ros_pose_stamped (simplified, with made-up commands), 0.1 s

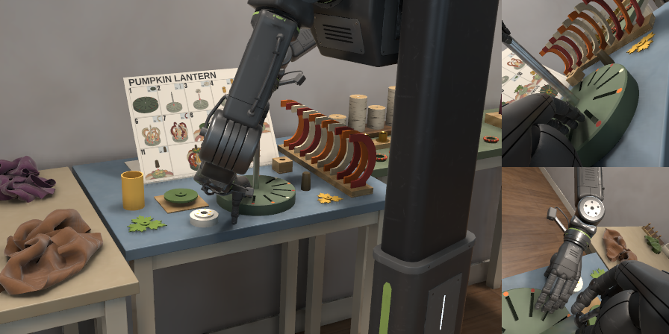R 406 -4 980, -2 0 -100, -17 99 0, 0, tips 4 30 104, 20 48 105, 5 37 61, -8 35 53, -19 34 47. L 349 92 825, 15 -26 -95, -48 83 -30, 81, tips 13 11 103, 18 -90 104, 3 -90 105, -11 -90 102, -24 -88 86. Base. Camera -771 1034 1472, 71 -61 -35, -65 -76 1
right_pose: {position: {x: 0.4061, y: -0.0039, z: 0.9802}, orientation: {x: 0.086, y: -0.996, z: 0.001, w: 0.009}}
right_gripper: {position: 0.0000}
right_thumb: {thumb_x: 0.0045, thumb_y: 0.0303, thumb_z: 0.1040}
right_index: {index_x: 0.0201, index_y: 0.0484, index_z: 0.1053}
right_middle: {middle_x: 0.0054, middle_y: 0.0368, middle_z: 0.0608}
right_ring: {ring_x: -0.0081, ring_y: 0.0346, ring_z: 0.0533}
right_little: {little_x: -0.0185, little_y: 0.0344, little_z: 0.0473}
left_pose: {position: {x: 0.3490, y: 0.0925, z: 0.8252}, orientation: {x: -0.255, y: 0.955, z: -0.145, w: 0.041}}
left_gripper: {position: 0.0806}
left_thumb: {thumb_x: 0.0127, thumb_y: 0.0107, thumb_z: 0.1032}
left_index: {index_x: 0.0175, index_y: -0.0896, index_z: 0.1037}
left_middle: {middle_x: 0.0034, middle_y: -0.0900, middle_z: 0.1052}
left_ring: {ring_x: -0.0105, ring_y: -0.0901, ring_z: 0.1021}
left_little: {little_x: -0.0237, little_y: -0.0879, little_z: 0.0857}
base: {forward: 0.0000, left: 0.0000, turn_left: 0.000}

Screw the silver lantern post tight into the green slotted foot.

right_pose: {position: {x: 0.4069, y: -0.0044, z: 0.9798}, orientation: {x: 0.086, y: -0.996, z: 0.000, w: 0.009}}
right_thumb: {thumb_x: 0.0135, thumb_y: 0.0363, thumb_z: 0.1020}
right_index: {index_x: 0.0151, index_y: 0.0424, index_z: 0.1023}
right_ring: {ring_x: -0.0081, ring_y: 0.0346, ring_z: 0.0535}
right_little: {little_x: -0.0184, little_y: 0.0343, little_z: 0.0465}
left_pose: {position: {x: 0.3482, y: 0.0927, z: 0.8163}, orientation: {x: -0.256, y: 0.957, z: -0.130, w: 0.032}}
left_gripper: {position: 0.0728}
left_thumb: {thumb_x: 0.0128, thumb_y: 0.0101, thumb_z: 0.1037}
left_index: {index_x: 0.0175, index_y: -0.0895, index_z: 0.1037}
left_middle: {middle_x: 0.0034, middle_y: -0.0750, middle_z: 0.1072}
